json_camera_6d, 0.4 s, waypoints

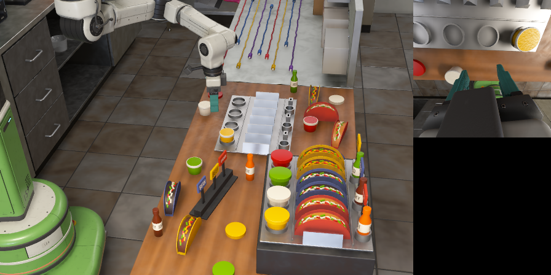R 27 -123 1924, 5 82 57, 2 57 -82, 61. Base. Camera 1917, -4 -82 -57
{"arm": {"position": [0.027, -0.123, 1.924], "rotation": [0.999, -0.048, -0.011, 0.019, 0.568, -0.823], "gripper": 0.061}, "base": [0.000, 0.000, 0.000]}

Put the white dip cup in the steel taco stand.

{"arm": {"position": [-0.005, -0.157, 2.007], "rotation": [0.999, -0.045, -0.009, 0.018, 0.570, -0.821], "gripper": 0.061}, "base": [0.000, 0.000, 0.000]}
